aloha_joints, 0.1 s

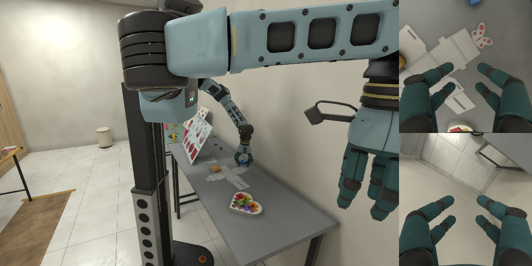R joints 116 67 -112 78 -81 94 124, 501 -459 439, 1 0 -100, 42 91 0, 34, tips 19 -25 131, 19 25 131, -19 25 131, -19 -24 131. L joints 45 63 -92 99 -121 53 50, 356 315 67, 0 0 -100, 100 7 0, 35, tips 18 26 131, 19 -26 131, -19 -25 131, -19 24 131. Torso joints 919. Base. Camera 318 -732 615, -21 92 -32, 97 22 0
[0.788, 1.107, -1.608, 1.722, -2.111, 0.920, 0.880, 0.31, 0.018, 0.026, 0.131, 0.019, -0.026, 0.131, -0.019, -0.025, 0.131, -0.019, 0.024, 0.131, 2.018, 1.171, -1.949, 1.355, -1.414, 1.633, 2.160, 0.30, 0.019, -0.025, 0.131, 0.019, 0.025, 0.131, -0.019, 0.025, 0.131, -0.019, -0.024, 0.131, 0.919, 0.000, 0.000, 0.000]

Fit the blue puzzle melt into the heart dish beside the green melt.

[0.766, 1.215, -1.592, 1.592, -1.944, 0.813, 0.654, 0.31, 0.018, 0.025, 0.131, 0.019, -0.026, 0.131, -0.019, -0.024, 0.131, -0.019, 0.024, 0.131, 2.018, 1.170, -1.949, 1.354, -1.414, 1.634, 2.160, 0.30, 0.019, -0.025, 0.131, 0.019, 0.025, 0.131, -0.019, 0.025, 0.131, -0.019, -0.025, 0.130, 0.919, 0.000, 0.000, 0.000]
